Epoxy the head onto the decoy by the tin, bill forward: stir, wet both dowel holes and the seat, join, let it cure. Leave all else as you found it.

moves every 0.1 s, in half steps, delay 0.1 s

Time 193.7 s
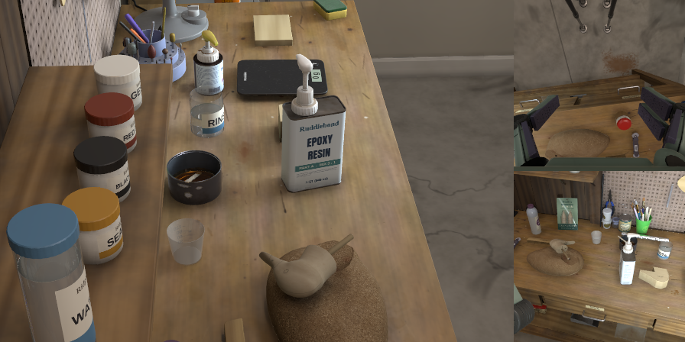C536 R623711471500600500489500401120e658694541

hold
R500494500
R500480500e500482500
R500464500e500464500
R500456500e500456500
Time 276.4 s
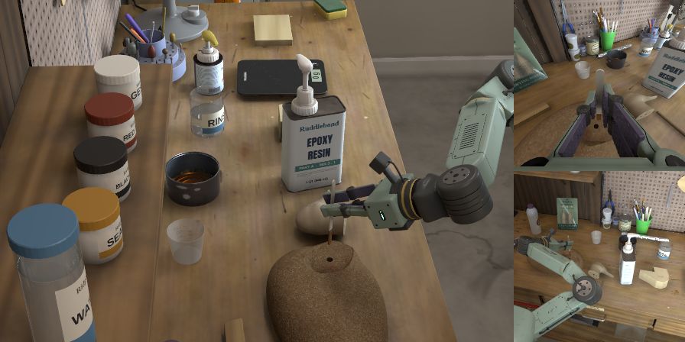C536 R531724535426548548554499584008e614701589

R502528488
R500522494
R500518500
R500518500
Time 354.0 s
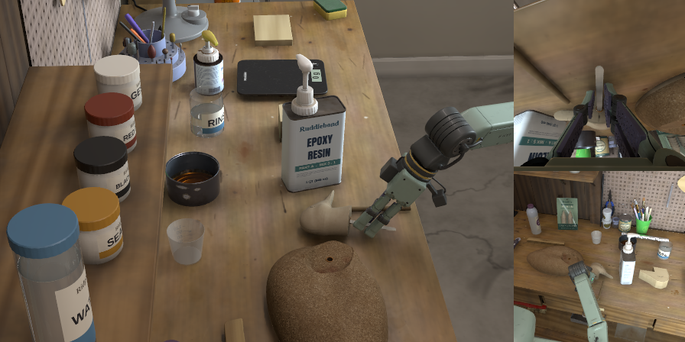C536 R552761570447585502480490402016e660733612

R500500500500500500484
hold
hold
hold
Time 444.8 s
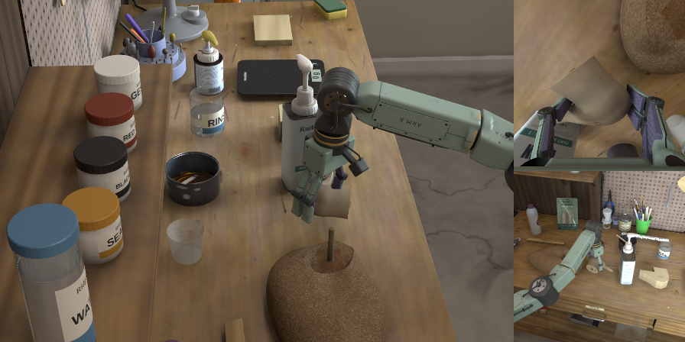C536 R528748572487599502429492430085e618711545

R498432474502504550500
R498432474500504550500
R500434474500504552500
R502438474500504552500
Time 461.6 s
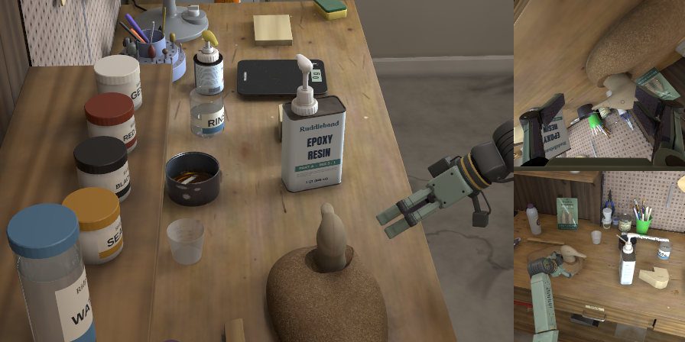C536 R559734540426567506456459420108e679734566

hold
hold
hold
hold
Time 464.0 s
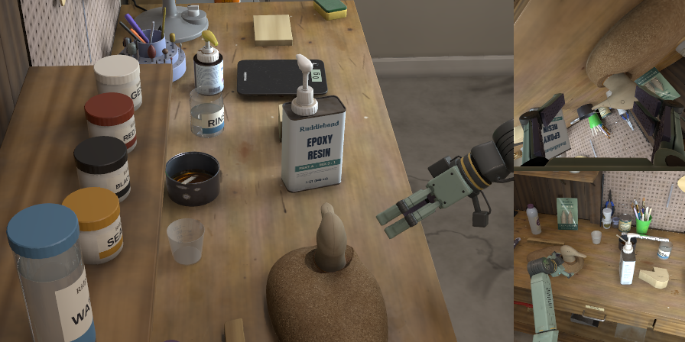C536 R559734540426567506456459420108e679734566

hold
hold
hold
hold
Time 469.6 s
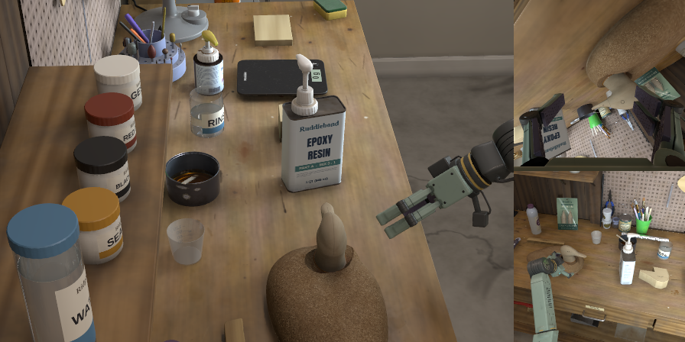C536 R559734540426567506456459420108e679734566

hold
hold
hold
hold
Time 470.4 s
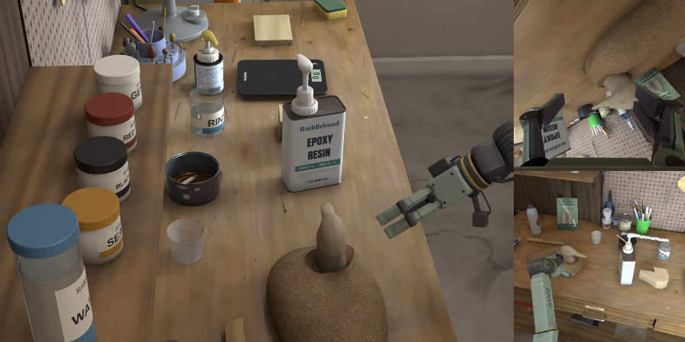C536 R559734540426567506456459420108e679734566

hold
hold
hold
hold
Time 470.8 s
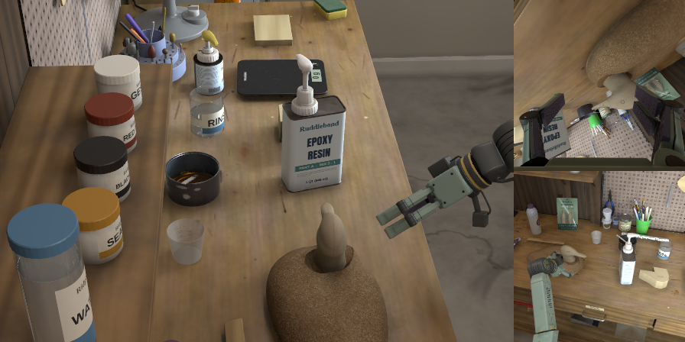C536 R559734540426567506456459420108e679734566

hold
hold
hold
hold
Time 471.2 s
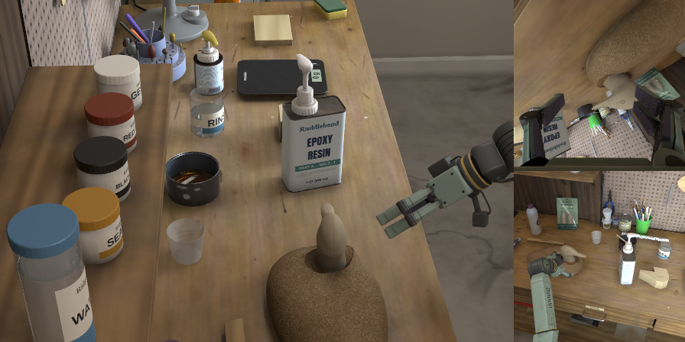C536 R559734540426567506456459420108e679734566

hold
hold
hold
hold
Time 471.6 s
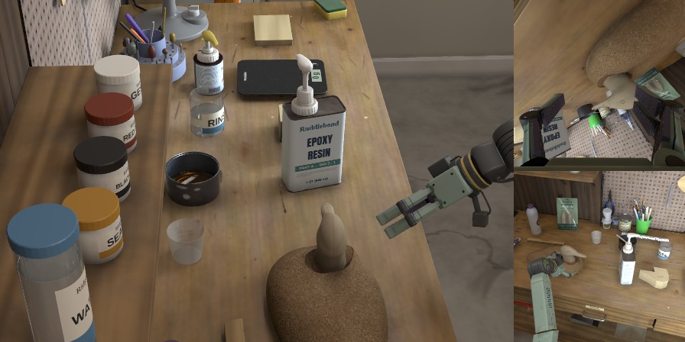C536 R559734540426567506456459420108e679734566

hold
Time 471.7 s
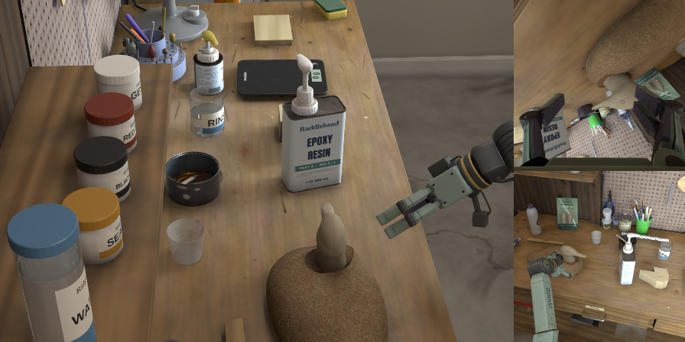C536 R559734540426567506456459420108e679734566

hold
hold
hold
hold
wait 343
done
